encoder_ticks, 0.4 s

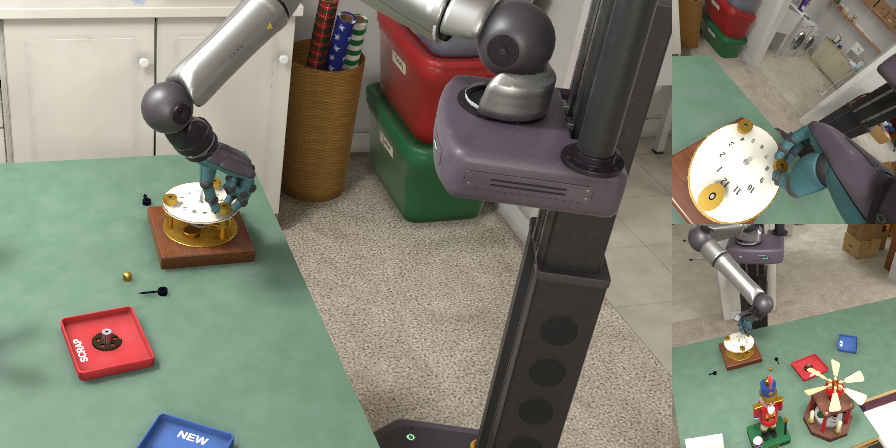R joints 24 84 60 82 109 -97 13, 484 21 99, 0 -1 -100, -78 -63 0, 13, tips 15 33 125, 24 60 125, 5 62 125, -10 43 56, -22 41 51. Torso joints 846. Base. Camera 259 1417 977, 2 -84 -54, -99 -9 11
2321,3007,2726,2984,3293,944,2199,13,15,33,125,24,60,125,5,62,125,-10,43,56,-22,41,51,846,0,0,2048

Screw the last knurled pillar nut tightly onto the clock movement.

2452,3046,2771,2924,3523,1061,2629,0,17,55,117,22,52,122,5,48,119,-10,42,56,-22,42,50,847,0,0,2048
